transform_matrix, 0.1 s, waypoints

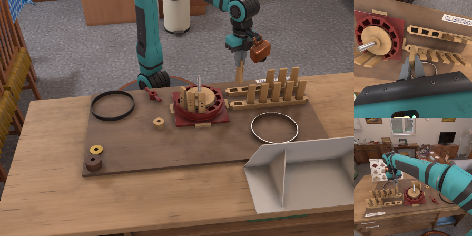R 471 378 213, -1 0 -100, -47 88 1, 11. Camera 1721 183 1049, -75 -3 -66, 0 100 -4
matrix: -0.881 -0.473 -0.005 0.471 -0.473 0.881 0.003 0.378 0.003 0.005 -1.000 0.213; gripper: 0.011

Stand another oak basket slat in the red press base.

matrix: -1.000 0.031 0.002 0.502 0.031 1.000 -0.005 0.338 -0.002 -0.005 -1.000 0.208; gripper: 0.000
